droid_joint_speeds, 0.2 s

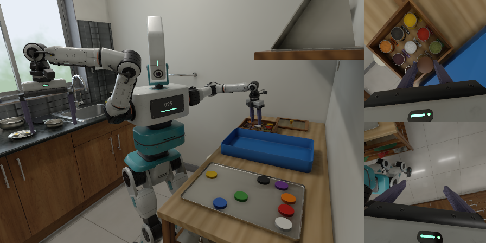R joints 136 -4 65 107 38 97 63, 138 -507 359, 0 0 -100, 0 -100 0, 128. L joints 96 117 -88 97 -100 92 -124, 211 688 110, 5 16 -99, 97 -23 1, 56. Torso joints 332. Base. Camera 1034 -586 614, -76 57 -32, 61 79 -3

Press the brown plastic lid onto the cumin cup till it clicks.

[0.00, 0.00, 0.00, 0.00, 0.00, 0.00, 0.00, 0.00, -0.02, 0.02, 0.02, -0.16, 0.01, -0.04, -0.14, 0.63, -0.001, 0.000, 0.000, 0.00]
